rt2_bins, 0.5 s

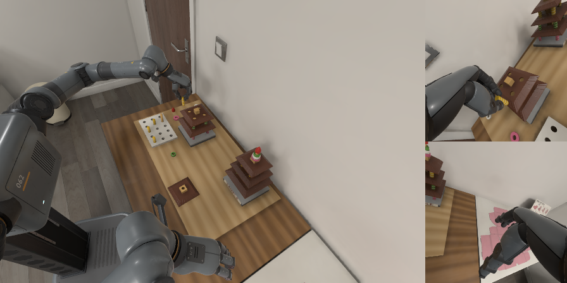R 562 -340 1095, 0 -1 -100, 96 -30 1, 96, tips 17 -13 122, 29 106 123, 6 107 125, -18 107 121. L 615 355 1028, 1 0 -100, -99 12 -1, 6, tips 16 -33 123, 24 -57 124, 6 -54 124, -13 -41 61. Base. Camera 530 -440 1664, 19 61 -77, 97 -24 5

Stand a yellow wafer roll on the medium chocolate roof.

0 128 129 128 128 128 128 0 128 128 128 128 128 128 128 128 128 128 128 128 177 121 124 127 128 137 255 128 128 127 128 128 128 128 128 128 128 128 127 128 128 128
